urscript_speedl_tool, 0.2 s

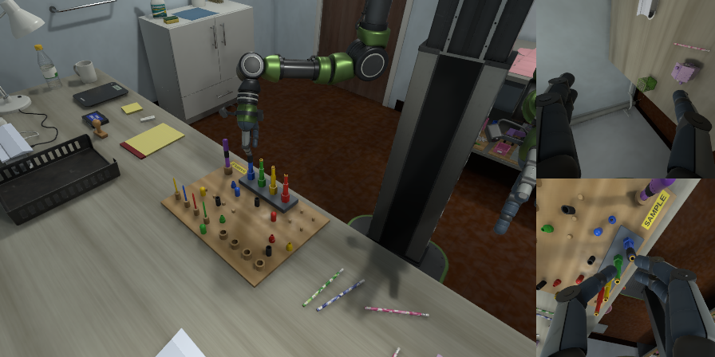R -61 607 865, 2 100 5, 16 -5 99, 23, tips 0 -20 145, 12 20 147, -12 19 146. L 366 369 352, -52 51 -69, 31 86 41, 126, tips 0 75 145, 12 -74 147, -12 -74 147. Base. Camera 775, 0 65 76, 100 1 0

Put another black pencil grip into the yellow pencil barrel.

speedl(in_tool([-0.042, -0.126, 0.006, 0.06, 0.04, -1.00]), a=5) # right
rq_move(215) # right
set_thumb([0.000, 0.010, 0.000]) # right
set_index([0.000, -0.007, 0.001]) # right
set_middle([0.000, 0.004, 0.000]) # right
speedl(in_tool([0.000, 0.000, 0.000, 0.00, 0.00, 0.00]), a=5) # left
rq_move(0) # left
set_thumb([0.000, 0.000, 0.000]) # left
set_index([0.000, 0.000, 0.000]) # left
set_middle([0.000, 0.000, 0.000]) # left
set_base([0.000, 0.000, 0.00])
